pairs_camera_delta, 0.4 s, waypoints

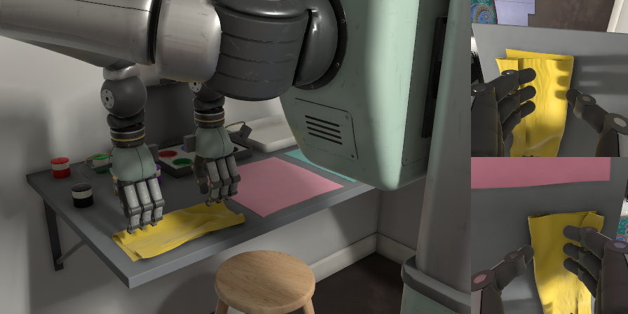R -49 72 1023, 1 93 36, 60 28 -75, 34, tips 0 -28 144, 23 25 146, 0 24 146, -23 24 146. L -186 111 922, 1 93 36, -60 -28 75, 36, tips 0 29 144, 23 -25 146, 0 -24 146, -23 -24 146. Base. Camera 479, -1 -94 -35

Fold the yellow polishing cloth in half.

R: position x=-2 y=+2 z=+5 rotation rx=-0.2 ry=+0.0 rz=+0.0 grip=+2 thumb thumb_x=+0 thumb_y=-1 thumb_z=+1 index index_x=+0 index_y=+2 index_z=+1 middle middle_x=+0 middle_y=+2 middle_z=+1 ring ring_x=+0 ring_y=+2 ring_z=+1 | L: position x=-4 y=+2 z=+5 rotation rx=-0.2 ry=+0.2 rz=+0.0 grip=+2 thumb thumb_x=+0 thumb_y=-1 thumb_z=+0 index index_x=+0 index_y=-2 index_z=+1 middle middle_x=+0 middle_y=-2 middle_z=+1 ring ring_x=+0 ring_y=-2 ring_z=+1 | base forward=+0 left=+0 turn_left=+0.0
